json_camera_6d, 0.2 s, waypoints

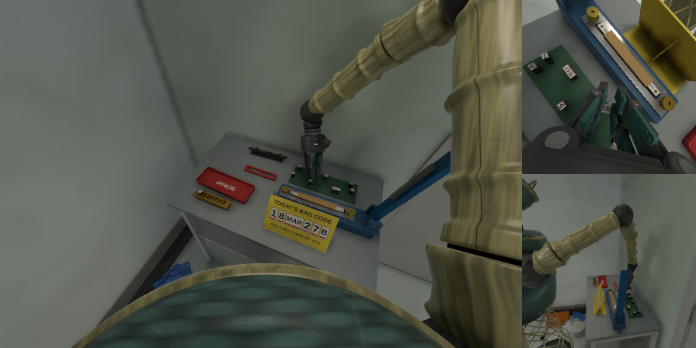R 211 -11 825, 11 93 35, -98 17 -14, 14. Base. Head -2 49. Camera 730, 0 -65 -76
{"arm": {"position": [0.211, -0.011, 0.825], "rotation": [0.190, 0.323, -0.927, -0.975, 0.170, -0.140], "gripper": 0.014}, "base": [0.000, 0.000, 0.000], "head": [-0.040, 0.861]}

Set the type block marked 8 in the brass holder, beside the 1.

{"arm": {"position": [0.181, -0.010, 0.811], "rotation": [0.047, 0.338, -0.940, -0.998, 0.046, -0.034], "gripper": 0.010}, "base": [0.000, 0.000, 0.001], "head": [-0.038, 0.860]}
